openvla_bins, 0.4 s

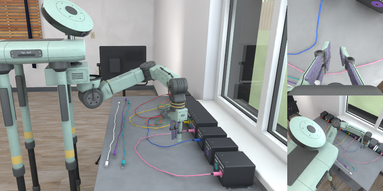R 155 193 1113, 2 96 28, 43 25 -87, 23. Base. Camera 597, 0 -96 -29

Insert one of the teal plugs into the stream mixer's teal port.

102 108 198 128 102 120 48 128 128 128
